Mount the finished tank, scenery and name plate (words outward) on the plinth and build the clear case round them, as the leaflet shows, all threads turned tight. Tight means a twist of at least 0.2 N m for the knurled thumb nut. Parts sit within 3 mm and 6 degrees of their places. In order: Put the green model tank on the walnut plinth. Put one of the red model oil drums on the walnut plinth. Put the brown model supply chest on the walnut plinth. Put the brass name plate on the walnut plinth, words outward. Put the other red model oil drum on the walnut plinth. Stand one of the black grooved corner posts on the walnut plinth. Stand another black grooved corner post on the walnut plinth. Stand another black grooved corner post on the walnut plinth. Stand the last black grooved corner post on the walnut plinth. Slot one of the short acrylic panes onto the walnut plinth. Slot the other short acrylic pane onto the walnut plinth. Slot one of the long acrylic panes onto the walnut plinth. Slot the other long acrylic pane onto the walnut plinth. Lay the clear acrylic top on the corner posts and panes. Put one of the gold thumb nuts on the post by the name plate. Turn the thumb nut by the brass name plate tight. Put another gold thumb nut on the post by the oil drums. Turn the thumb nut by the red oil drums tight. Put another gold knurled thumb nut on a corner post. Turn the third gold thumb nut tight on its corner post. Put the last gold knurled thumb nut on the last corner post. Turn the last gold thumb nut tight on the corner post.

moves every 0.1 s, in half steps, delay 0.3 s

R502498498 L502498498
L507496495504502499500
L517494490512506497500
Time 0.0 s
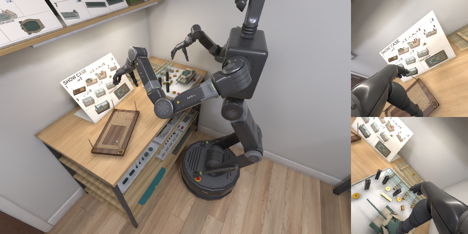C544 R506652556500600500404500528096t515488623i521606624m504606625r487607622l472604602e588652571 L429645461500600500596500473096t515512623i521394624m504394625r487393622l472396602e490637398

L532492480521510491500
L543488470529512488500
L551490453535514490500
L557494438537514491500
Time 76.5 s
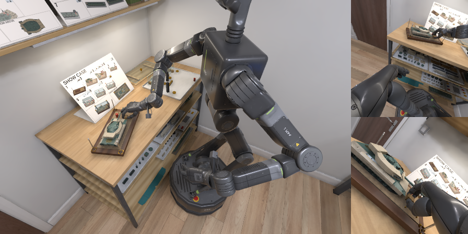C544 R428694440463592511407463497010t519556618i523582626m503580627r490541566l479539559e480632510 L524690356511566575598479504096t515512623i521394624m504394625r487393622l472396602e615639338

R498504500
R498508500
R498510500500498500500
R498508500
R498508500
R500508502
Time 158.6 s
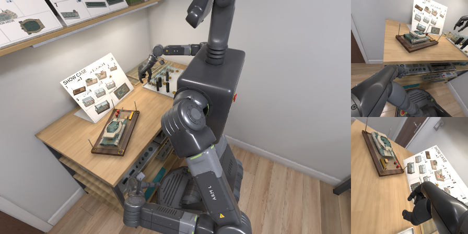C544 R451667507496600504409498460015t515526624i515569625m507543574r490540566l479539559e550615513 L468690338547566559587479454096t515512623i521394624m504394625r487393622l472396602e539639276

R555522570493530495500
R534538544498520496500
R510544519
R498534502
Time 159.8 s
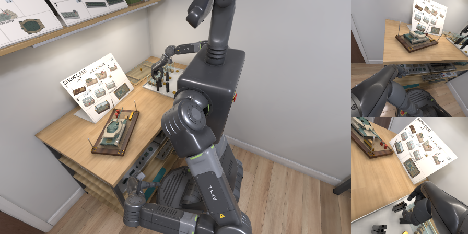C544 R466676525500600500401500486015t515526624i515569625m507543574r490540566l479539559e562609513 L469690338547566559587479454096t515512623i521394624m504394625r487393622l472396602e539639276

hold
R496514497
R494530497500502500500
R496536497
R496530499
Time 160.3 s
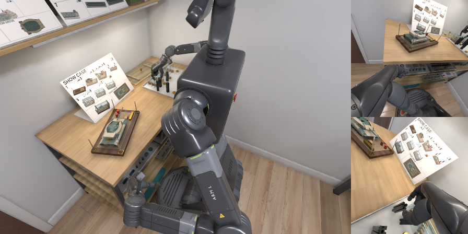C544 R465676525500600500401500485015t515526624i515569625m507543574r490540566l479539559e562609513 L468690338547566559587479454096t515512623i521394624m504394625r487393622l472396602e539639276

R498516498
hold
hold
hold
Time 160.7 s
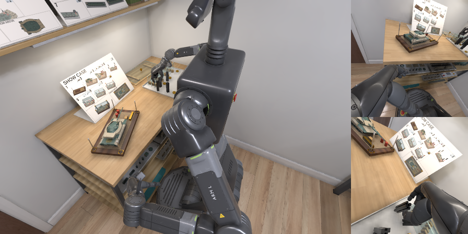C544 R465682524500600500401500486015t515526624i515569625m507543574r490540566l479539559e560612513 L468690338547566559587479455096t515512623i521394624m504394625r487393622l472396602e539639276

Rt500504500i500495500
hold
Rt500504500i500495500
Rt500504500i501495500
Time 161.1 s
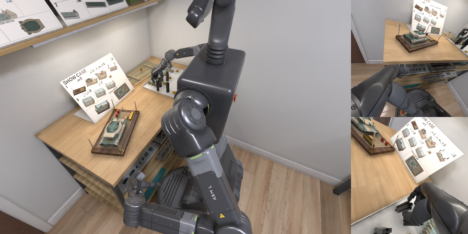C544 R465683524500600500401500486014t515526624i515568625m507543574r490540566l479539559e560613513 L469690338547566559587479455096t515512623i521394624m504394625r487393622l472396602e539639276

Ri501495500
Rt500503500i501495500
Ri500496499
R498500500t501511497i502489496m500500498r500500498l500500499
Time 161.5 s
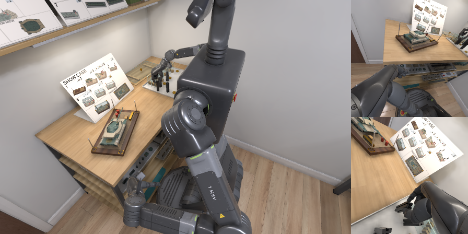C544 R465683524500600500401500486007t515531624i516562626m506543574r490540566l479539559e560613513 L468690338547566559587479455096t515512623i521394624m504394625r487393622l472396602e539639276

Rt502519493i503482492m500500497r500500497l501500497
Rt502521492i503481492m500500497
Rt502521492i503480492m500500497r500500497
Rm500500497r500500497l500500498
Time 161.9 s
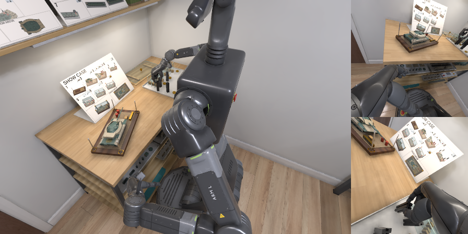C544 R465683524500600500401500486005t515531624i516560625m507544573r490540565l479539559e560613513 L468690338547566559587479454096t515512623i521394624m504394625r487393622l472396602e539639276

Rt502520493m500500497l500500498
Rm500500497r500500497l500500498
Rm500500497l500501498
Rr499500498l501499500
